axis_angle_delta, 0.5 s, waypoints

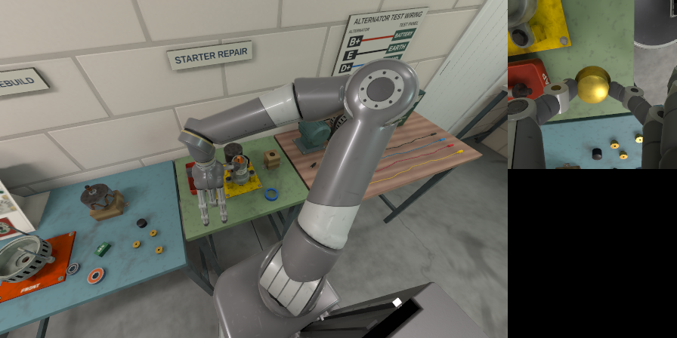R 427 73 111, 1 0 -100, -95 32 -1, 34, tips 0 -29 175, 30 105 172, 0 28 178, -30 107 170. Camera 9 122 722, 58 -29 -76, -45 -89 0

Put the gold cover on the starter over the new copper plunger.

position: 4.9 -8.1 11.0; rotation: 0.02 0.03 -1.00 21.4; gripper: 2.0; thumb: 0.0 2.1 -0.7; index: 0.0 0.4 -0.2; middle: 0.0 -3.3 -1.3; ring: 0.0 -0.8 0.5
